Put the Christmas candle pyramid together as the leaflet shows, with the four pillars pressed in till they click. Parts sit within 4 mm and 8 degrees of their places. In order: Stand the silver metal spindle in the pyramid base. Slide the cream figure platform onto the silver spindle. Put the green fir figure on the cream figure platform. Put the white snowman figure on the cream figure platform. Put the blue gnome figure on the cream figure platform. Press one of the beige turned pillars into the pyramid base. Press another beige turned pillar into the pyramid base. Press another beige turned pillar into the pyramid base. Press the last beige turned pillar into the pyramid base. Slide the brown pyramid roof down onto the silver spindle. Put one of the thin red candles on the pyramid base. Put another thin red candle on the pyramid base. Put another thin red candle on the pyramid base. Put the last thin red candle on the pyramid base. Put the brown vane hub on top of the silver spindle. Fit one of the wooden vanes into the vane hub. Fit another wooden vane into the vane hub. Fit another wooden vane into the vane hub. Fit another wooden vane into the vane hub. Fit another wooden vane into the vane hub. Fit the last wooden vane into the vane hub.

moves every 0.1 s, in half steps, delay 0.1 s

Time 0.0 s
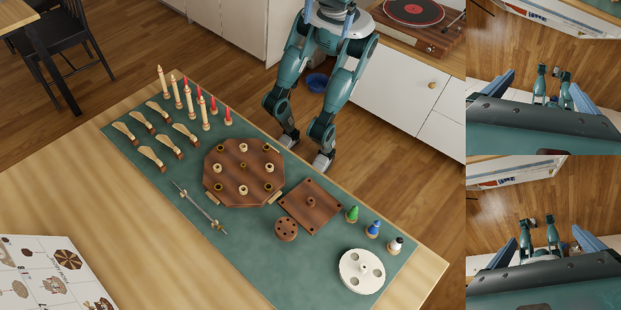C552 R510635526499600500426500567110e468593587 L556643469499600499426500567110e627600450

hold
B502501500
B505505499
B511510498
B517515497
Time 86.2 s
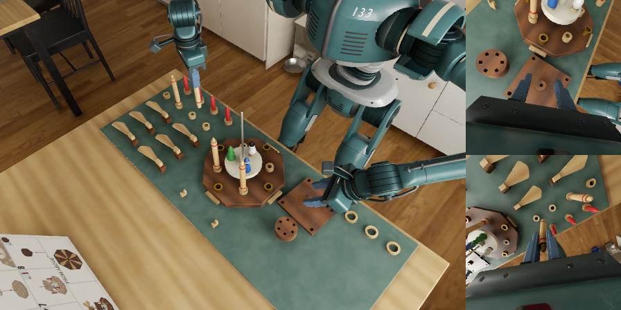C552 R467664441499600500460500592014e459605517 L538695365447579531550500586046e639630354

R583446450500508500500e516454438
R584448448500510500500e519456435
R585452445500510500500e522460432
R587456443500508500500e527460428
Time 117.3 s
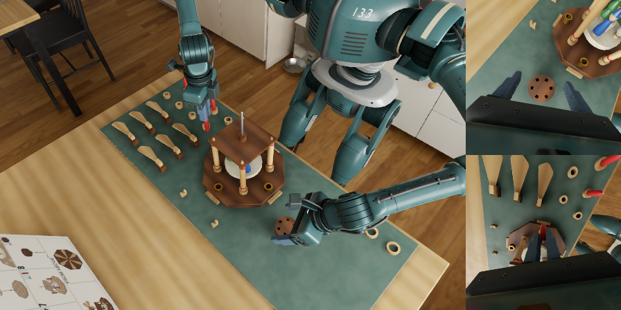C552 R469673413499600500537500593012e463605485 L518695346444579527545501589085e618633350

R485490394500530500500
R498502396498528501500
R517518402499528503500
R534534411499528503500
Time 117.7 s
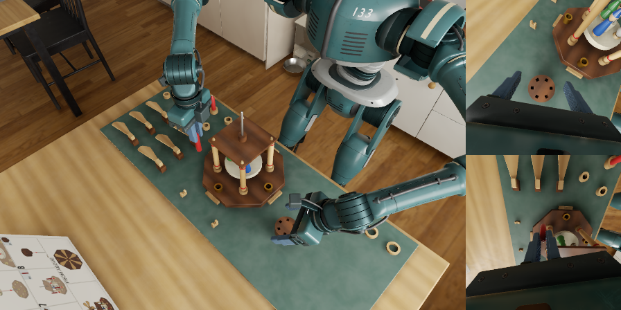C552 R466672391500600500556500583012e474610464 L518695346444579527545501590085e618633350

R549548430501528502500
R552554452500526500500
R539546473498516501500
R525532488498508501500
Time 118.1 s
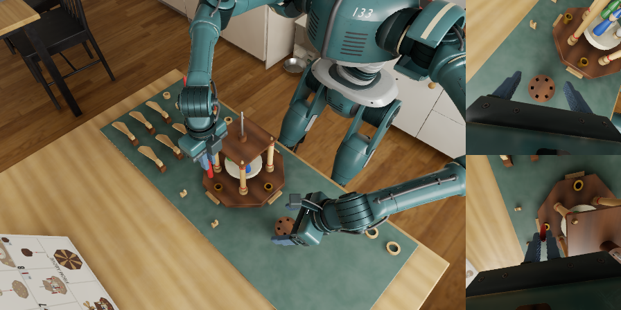C552 R476681378500600501570500571012e482617452 L518695346444579527545501589085e618633350

R513516496
R504506499500502500500
hold
hold
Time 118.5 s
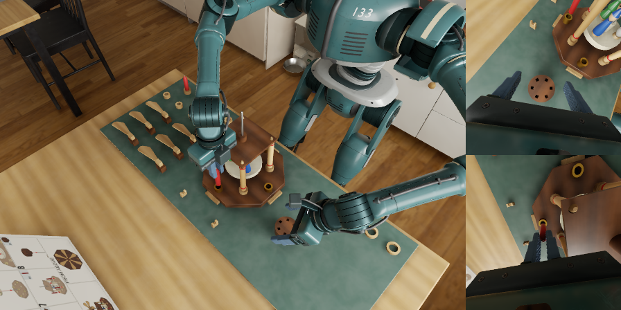C552 R479684377499600500572501569012e483618452 L518695346444578527545501589085e618633350

hold
R500502500
R498508501501500502500
R498512501
R500512500
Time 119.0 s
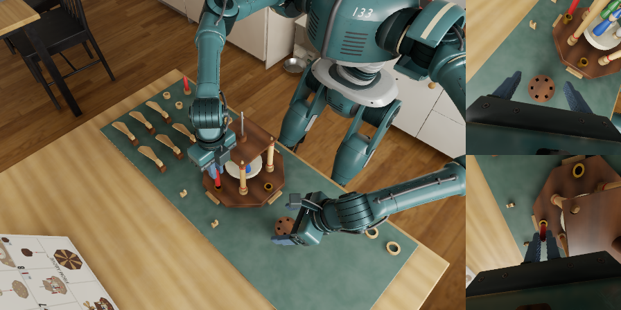C552 R478685377498600500572501569012e483619452 L518695346444578527545501589085e618633350

R500510500
R500510500
R500510500
R500510500
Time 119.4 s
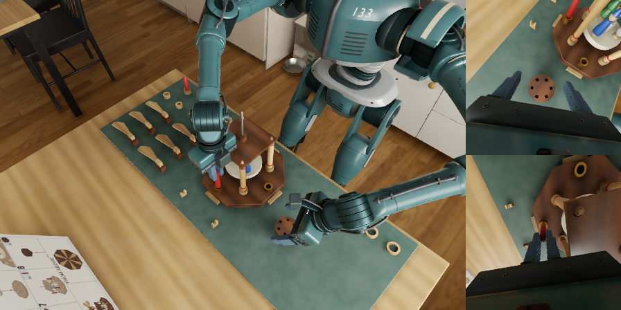C552 R478688377498600500572501569012e483620452 L518695346444578527545501589085e618633350

R500510500
R500510500
R498512501
R498512501
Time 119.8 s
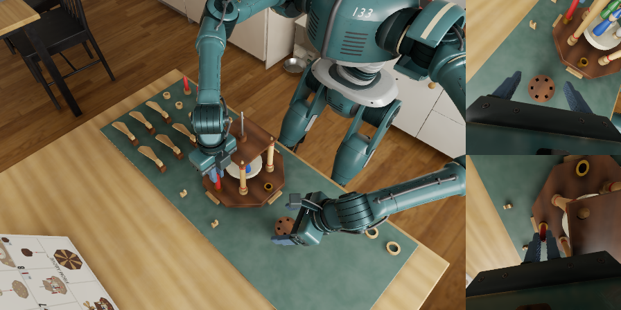C552 R478690377498600500572501569012e483621451 L518695346444578527545501589085e618633350

R500510500
hold
hold
R500502500502500499512
hold
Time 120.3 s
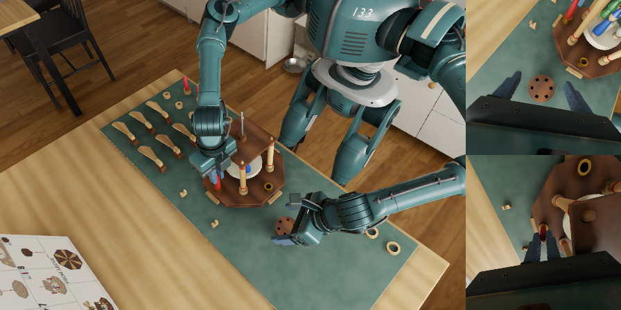C552 R478691377498600500572501569012e483622451 L518695346444578527545501589085e618633350

R500502500500500500500
hold
hold
hold
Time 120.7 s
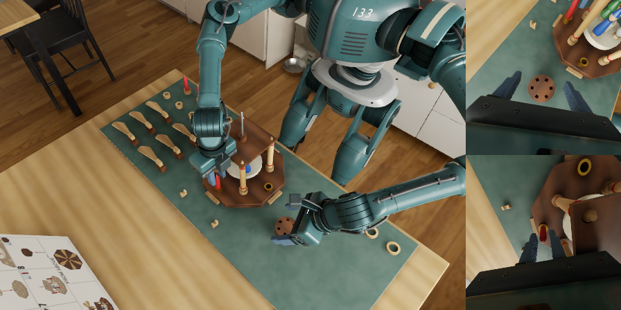C552 R478691377499600501572501569024e483622451 L518695346444578527545501589085e618633350

R500490500
R500478500
R500462500
R498456501
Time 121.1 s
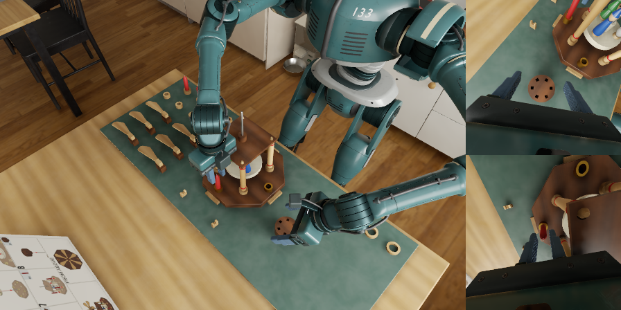C552 R478687377498600501572501569024e483620451 L518695346444578527545501589085e618633350

R487462500
R472476503
R451486516
R435490533
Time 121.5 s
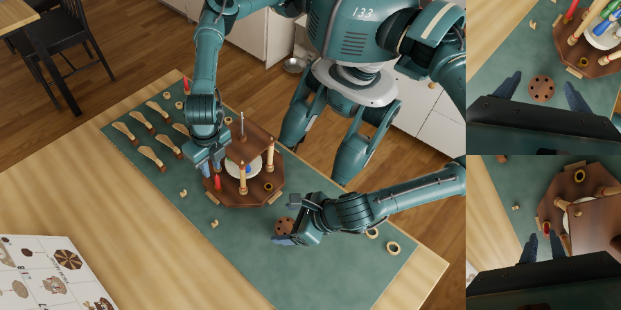C552 R473681378498600501572501569024e482618453 L518695346444578527545501589085e618633350

R435494559
R448498580498500501510e433472580
R464500596e434462595
R481502603499498498500
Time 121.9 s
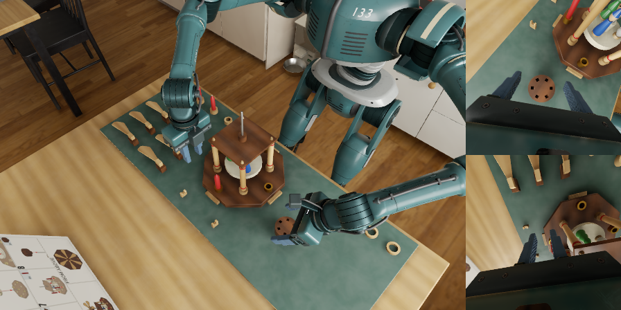C552 R461680394498600500572502569034e470612468 L517695346444578527545501589085e618633350

R494506605
R502508604
R508508604
R515508605
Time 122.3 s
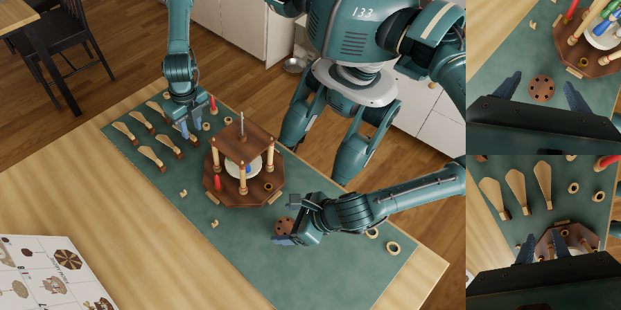C552 R461682413499600499572501570034e462609484 L517695346444578527545500589085e618633350

R519510603
R522510602
R526512601e495496590
R528512600
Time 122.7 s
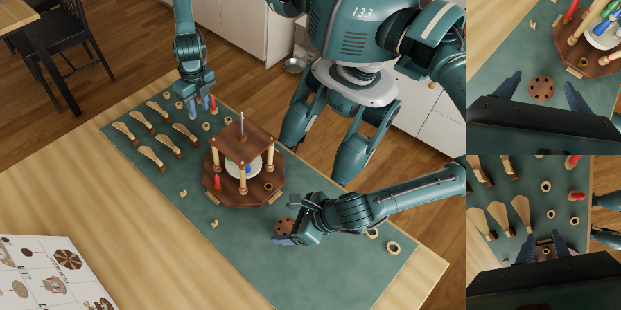C552 R465684434500600499572501570034e458608505 L518695346444578527545500589085e618633350

R529512591
R529512583
R522510562
R512506538
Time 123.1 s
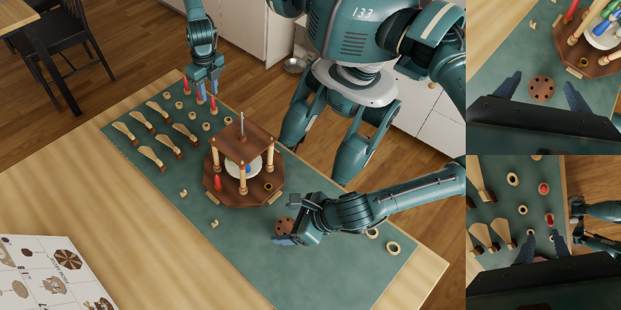C552 R472686454500600499572501570034e459610526 L518695346444578527545501589085e618633350

R506504517
hold
hold
hold
R500512500
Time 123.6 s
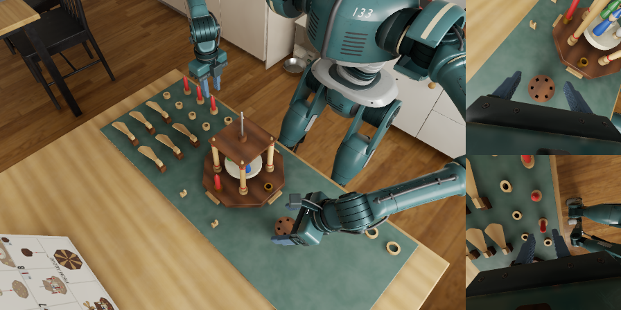C552 R472686456500600500572500570034e459611528 L518695346444578527545501589085e618633350

R500524500
R498536501
R498538501e494524494
R501530502e495522497
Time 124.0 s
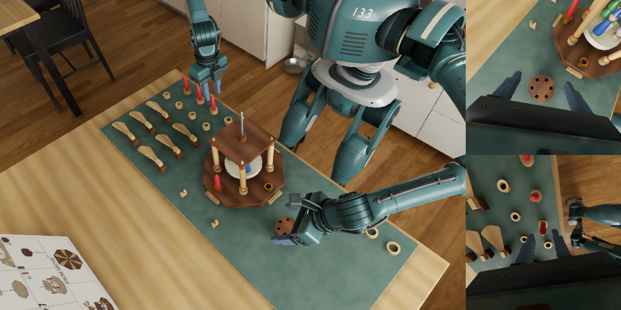C552 R472691456500600500572500570034e459612527 L518695346444578527545501589085e618633350

R500516500e497510499
R500506500e499506498
hold
R500500500
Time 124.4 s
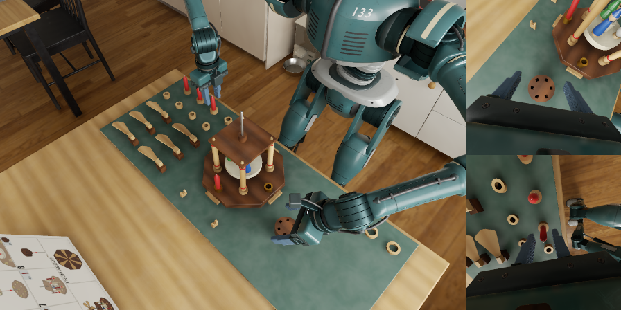C552 R472695456500600500572500570034e458615526 L518695346444578527545501589085e618632350

R500500500500500500466
hold
hold
hold
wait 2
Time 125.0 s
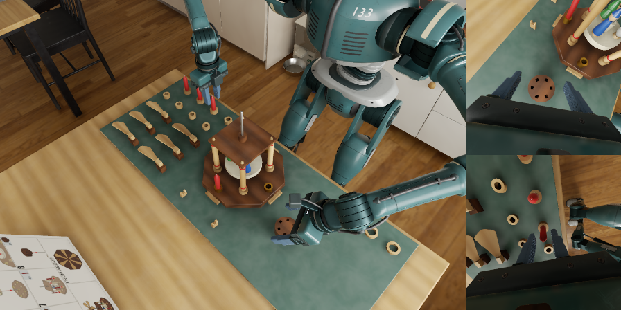C552 R472695456500600500572500570022e458615527 L518695346444578527545501589085e618633350

hold
hold
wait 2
R500492500
R500480500
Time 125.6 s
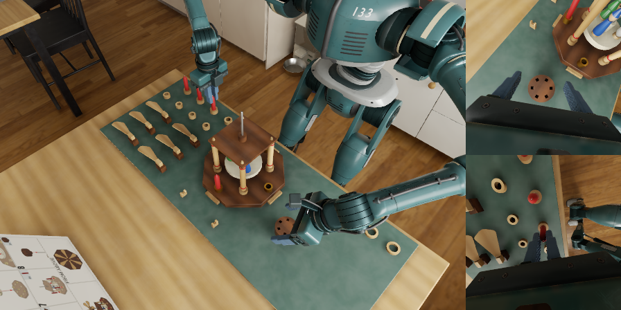C552 R472695456500600500572500570012e458615527 L518695346444578527545501589085e618632350

R500466500
R501456497
R513450487
R527450472
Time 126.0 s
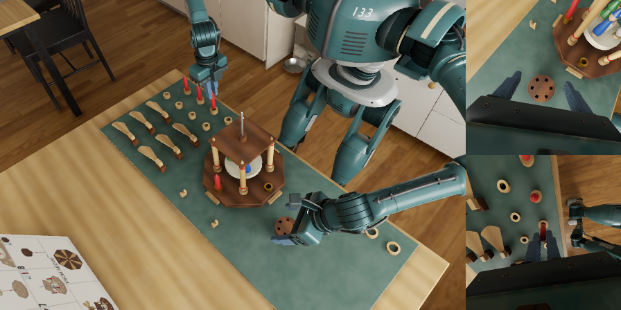C552 R472689456500600500572500570012e459613528 L518695346444578527545501589085e618632350

R550452452e500462441
R568456438e501456420
R580462430e508456401
R584470427e511466398
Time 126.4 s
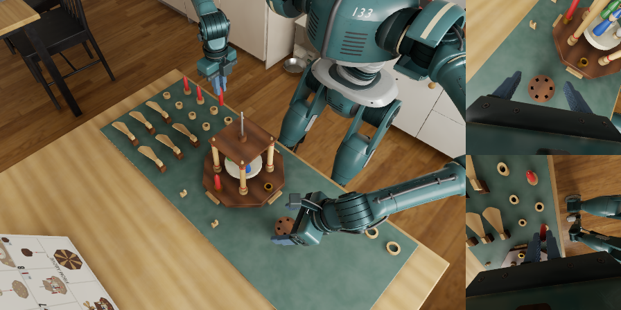C552 R484678446500600500572500570012e459604512 L518695346444579527545501589085e618633350

R584482427500500500500e518474393
R584492422e525480389
R582504421
R576514417
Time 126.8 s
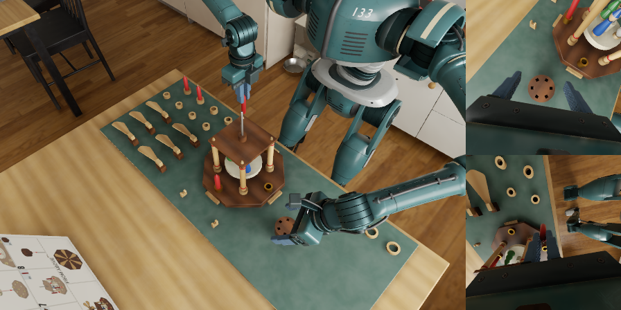C552 R499675432499600501572500570012e463600495 L517695346444579527545501589085e618633350

R560530418
R541542424498500501500
R520542443
R504532465
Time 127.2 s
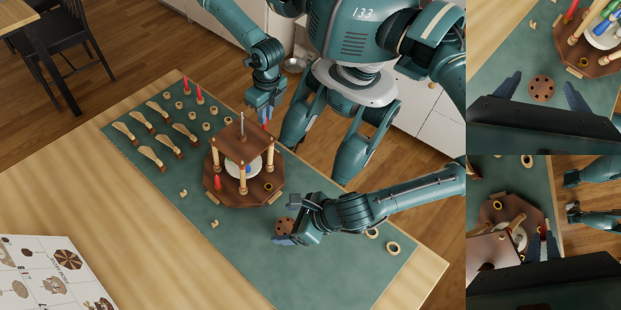C552 R512680415499600501572500570012e470603473 L518695346444579527545501589085e618633350

R497518484
hold
hold
hold
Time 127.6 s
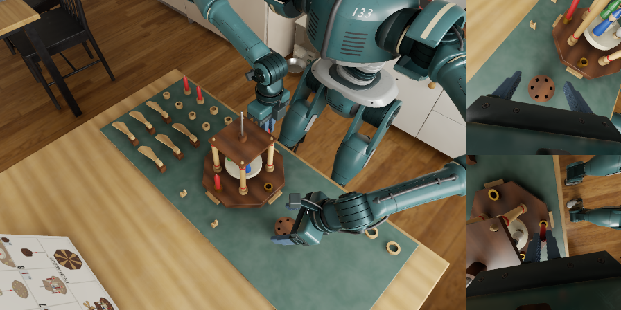C552 R513684411499600500572501570012e471606469 L518695346444578527545501589085e618633350

hold
R500502500
R500506500
R503510501
R503512501
R500512500
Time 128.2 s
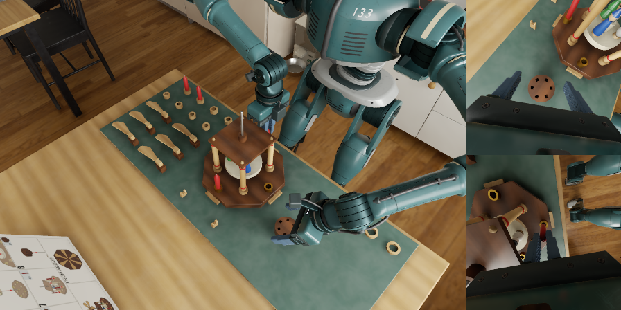C552 R513685411499600500572501570012e471606469 L518695346444578527545501589085e618633350

R500510500
R500510500
R500510500
R500510500
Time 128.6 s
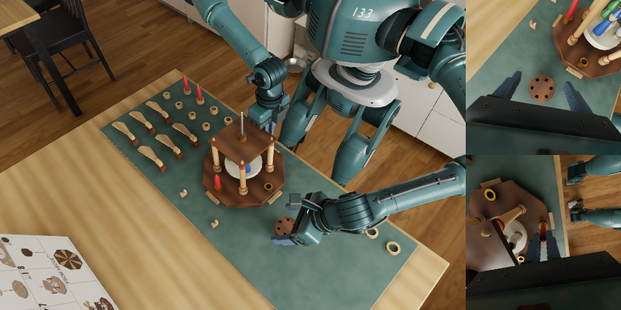C552 R513688411499600500572501570012e471608468 L518695346444578527545501589085e618633350

R500510500
R500510500
R500510500
R500508500
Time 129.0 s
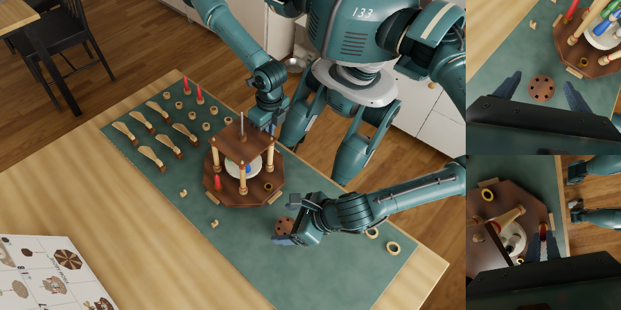C552 R513690411499600500572501570012e471609468 L518695346444578527545501589085e618633350

hold
hold
R500502500500500500512
hold
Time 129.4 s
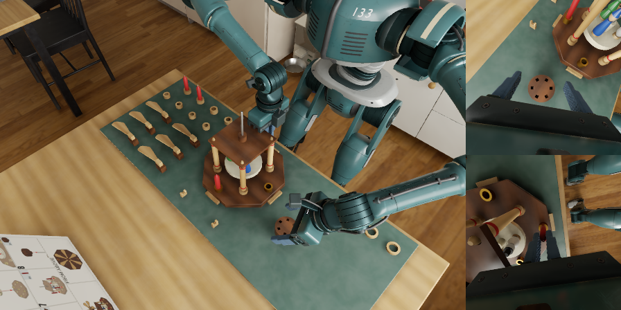C552 R513691411499600500572501570015e471609468 L518695346444578527545501589085e618633350

hold
hold
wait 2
R500490500
R500478500e502482506
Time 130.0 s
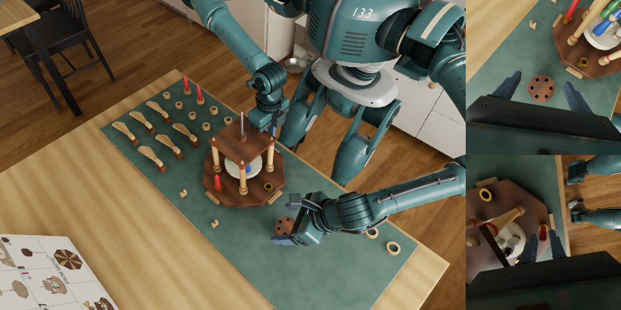C552 R513691411499600500572501570024e471609468 L518695346444578527545501589085e618633350

R500462500
R501456502
R498466513
R495480531
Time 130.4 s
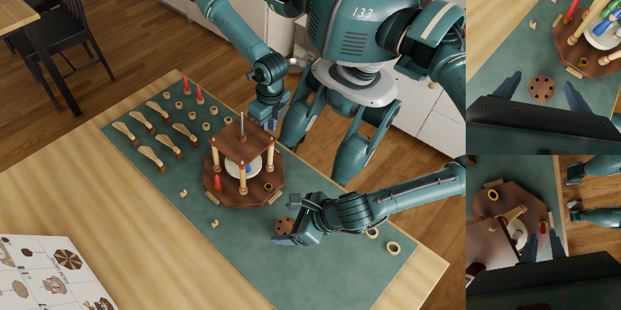C552 R513683412499600500572501570024e471604470 L518695346444578527545501589085e618633350

R489492556500496500500
R479498578500492500500
R464502591500482500500
R453504595500472500510e462498598
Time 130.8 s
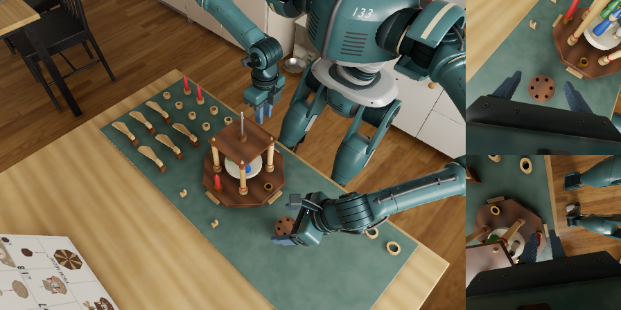C552 R509682426499600500567501574024e465603483 L518695346444578527545501589085e618633350

R441504590500468500500e467504607
R434506582502466499500e472514610
R423506575502466499500e478524614
R419506568502466499500e487526609
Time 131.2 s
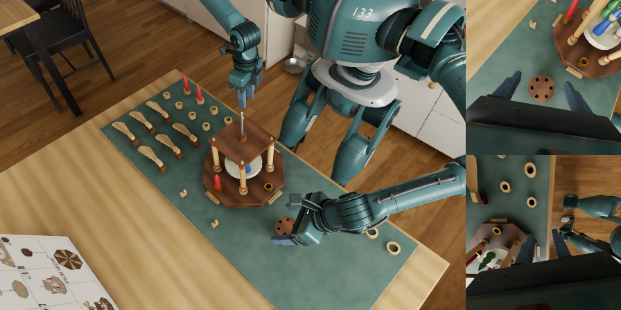C552 R495683444500600499547501588034e459605507 L518695346444578527545500589085e618633350

R413508564502466499500e496526604
R412508560502466499500e503528600
R409508557501466502500e509530592
R411508556501466502500e514528582
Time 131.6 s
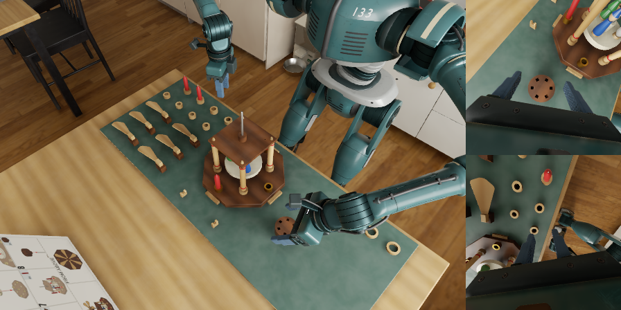C552 R479684455500600500528500596034e459610523 L518695346444578527545501589085e618633350

R415510557502468499500e516530575
R427508553502470499500e516528564
R448508542501478502500e515518546
R469504529501486502500
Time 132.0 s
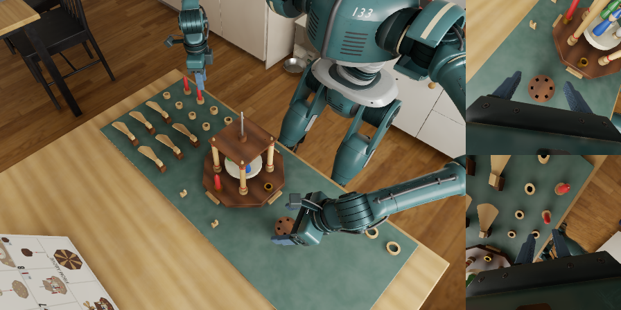C552 R462686467500600500505500600034e463617541 L517695346444578527545501589085e618633350

R485502513
hold
R500500500
hold
hold
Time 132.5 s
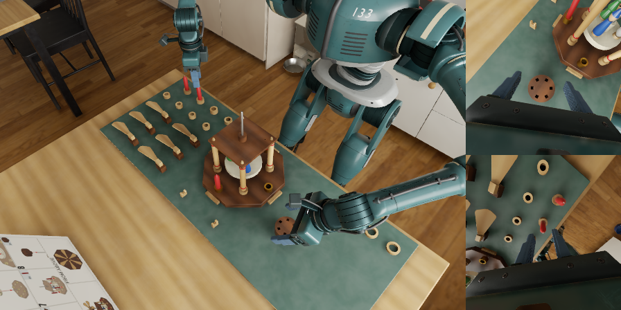C552 R460686469500600501502499600034e463617543 L518695346444578527545501589085e618633350

hold
R497512499500498500500
R497524499
R500536500
R500538500
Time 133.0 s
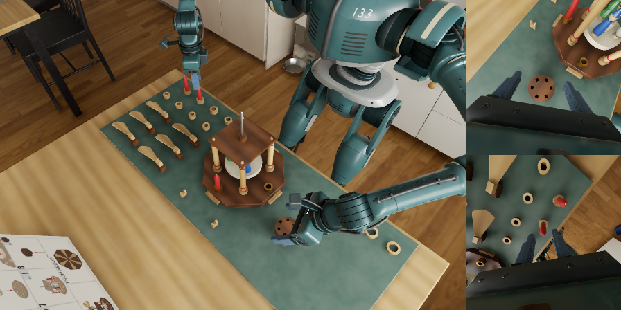C552 R460691469500600501501499600034e463618542 L518695346444578527545501589085e618633350

R500530500
R500518500
hold
R498502501
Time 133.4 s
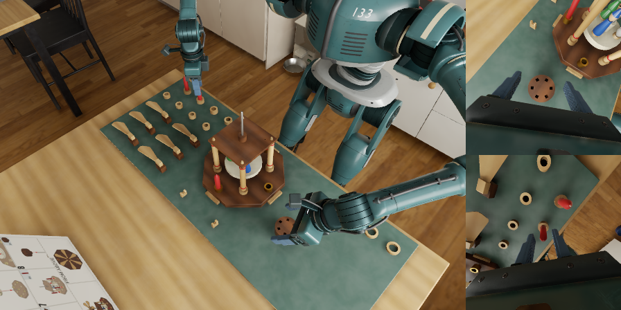C552 R460695469500600501501499600034e462620541 L518695346444578527545501589085e618633350

hold
R500500500500500500466
hold
hold
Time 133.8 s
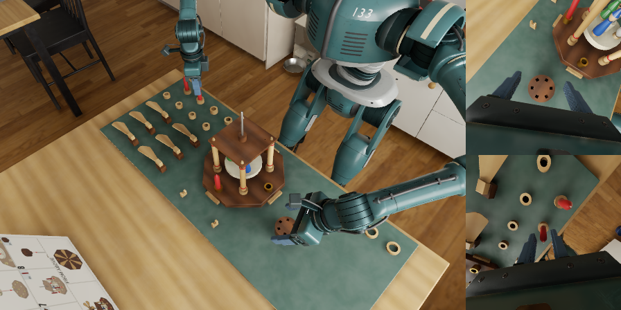C552 R460695469500600501501499600025e462620542 L518695346444578527545501589085e618633350

hold
hold
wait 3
R500490500
R500480500
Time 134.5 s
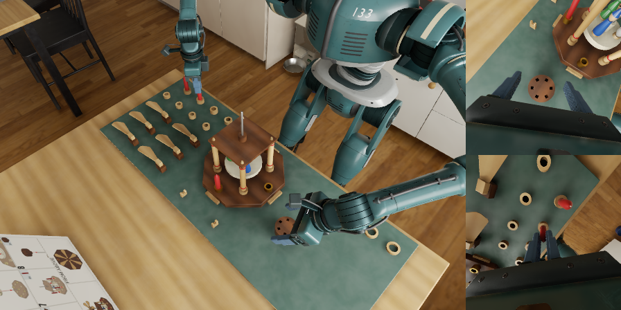C552 R460695469500600501501499600012e462619542 L518695346444578527545501589085e618633350

R500466500
R502456499
R511452490501496497500
R526454477502492499500
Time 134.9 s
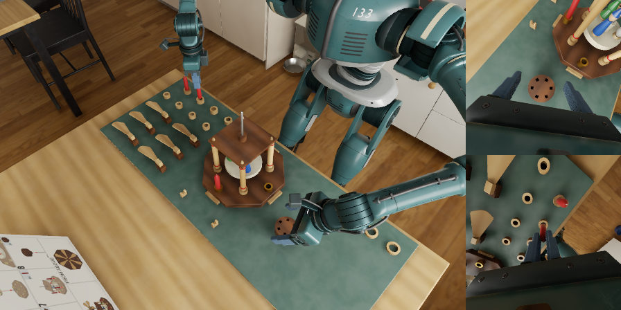C552 R460687469500600500501500600012e463618542 L518695346444578527545501589085e618633350

R547454457500486500500
R564452444500484500500
R573454434500482500500
R575458432500482500500e489454415
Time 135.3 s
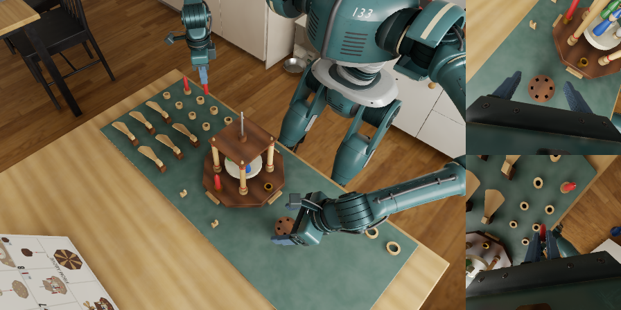C552 R469679461500600501493499600012e461613535 L518695346444579527545501589085e618633350

R576460429500482500500e494454409
R576462429497482499500e500460410
R577468427497480499500e507462405
R575470426500482500500
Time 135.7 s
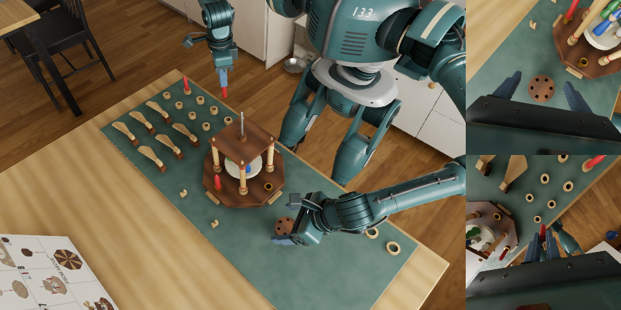C552 R485670447499600501480499598012e459604517 L518695346444579527545501589085e618632350

R574472424500482500500
R574474422499482498500
R573478420497482499500
R572482416498480501500e542482400
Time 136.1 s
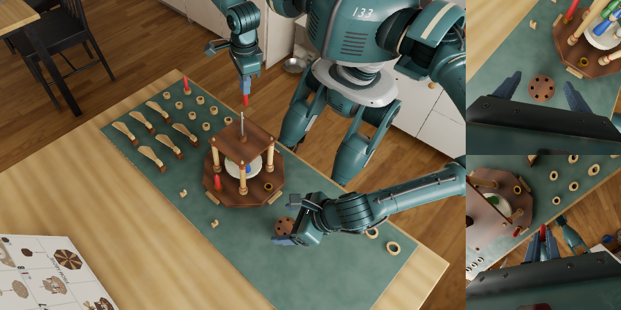C552 R500665431499600501467499594012e463598495 L518695346444579527545501589085e618633350

R569486413498480501500e548486402
R564492410500482500500e550496406
R557500408499482498500e552508408
R551510404497482499500
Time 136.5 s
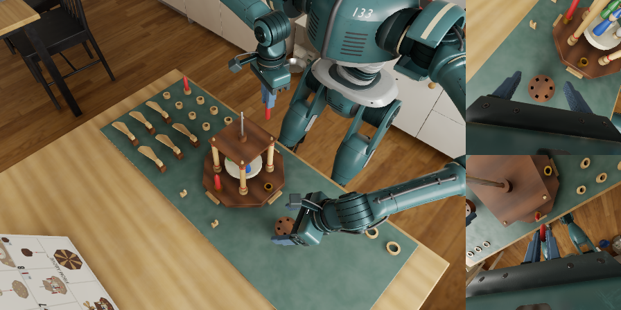C552 R516662410499600501453499588012e476596469 L518695346444579527545501589085e618632350

R538522402498482501500
R523536400498482501500
R498554408498482501500
R476566419498482501500
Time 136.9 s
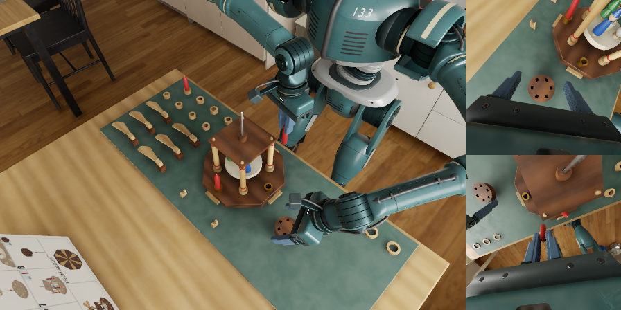C552 R523667390499600501442499581012e487604453 L518695346444579527545501589085e618633350

R459570438498484501500
R452566455498484501500
R455554470498488501500
R467538481498492501500
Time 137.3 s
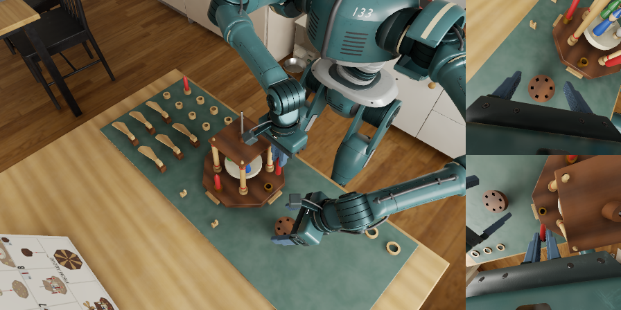C552 R517679379499600500433499575012e489613448 L518695346444579527545501589085e618633350

R481520493
hold
hold
hold
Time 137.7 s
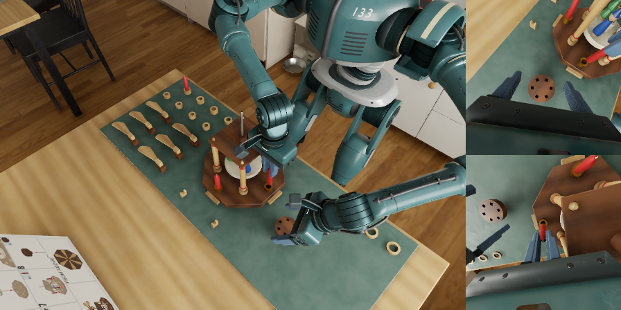C552 R513684377499600500431499572012e489616448 L518695346444578527545501589085e618633350

hold
R499502498
R497506497
R497510497
R497512499
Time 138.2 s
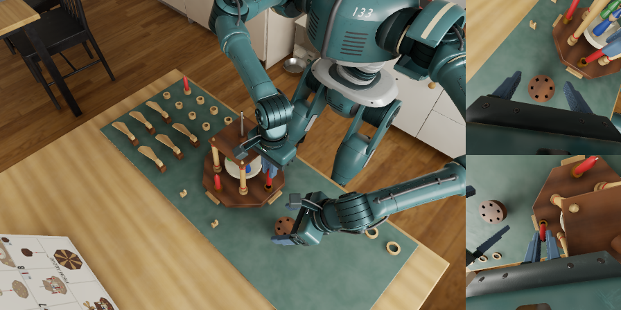C552 R512685376499600500431499572012e489617447 L518695346444578527545501589085e618633350

R500512500
R500512500
R500510500
R500510500
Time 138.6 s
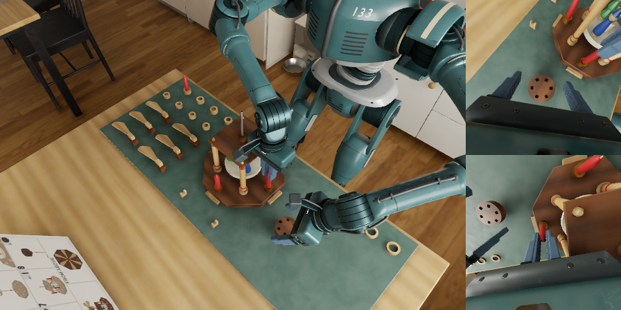C552 R512688376499600499431499572012e489619447 L518695346444578527545501589085e618633350

R500510500
R500512500
R500512500
R500510500
